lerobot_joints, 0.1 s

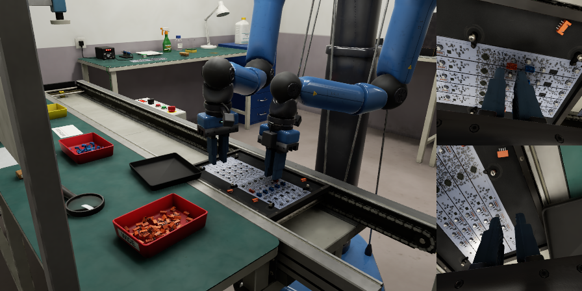R joints -15 12 95 0 -107 129, 491 -104 841, 0 0 -100, 92 -40 0, 20. L joints -31 1 102 -3 -96 21, 418 23 808, 12 -2 -99, 17 99 0, 16. Torso joints 692. Base. Camera 1154 443 1215, -72 -59 -37, -64 77 0
{"right_j1.pos": -15.3, "right_j2.pos": 12.0, "right_j3.pos": 94.6, "right_j4.pos": -0.3, "right_j5.pos": -106.6, "right_j6.pos": 128.9, "right_grip.pos": 21, "left_j1.pos": -31.2, "left_j2.pos": 1.4, "left_j3.pos": 101.6, "left_j4.pos": -2.7, "left_j5.pos": -96.5, "left_j6.pos": 20.8, "left_grip.pos": 17, "t1.pos": 692.2, "forward.pos": 0.0, "left.pos": 0.0, "turn_left.pos": 0.0}

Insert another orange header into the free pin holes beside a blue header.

{"right_j1.pos": -19.5, "right_j2.pos": 14.9, "right_j3.pos": 89.7, "right_j4.pos": -0.3, "right_j5.pos": -104.7, "right_j6.pos": 133.2, "right_grip.pos": 21, "left_j1.pos": -31.0, "left_j2.pos": -1.1, "left_j3.pos": 107.8, "left_j4.pos": -2.7, "left_j5.pos": -100.2, "left_j6.pos": 20.4, "left_grip.pos": 22, "t1.pos": 692.3, "forward.pos": 0.0, "left.pos": 0.1, "turn_left.pos": 0.0}
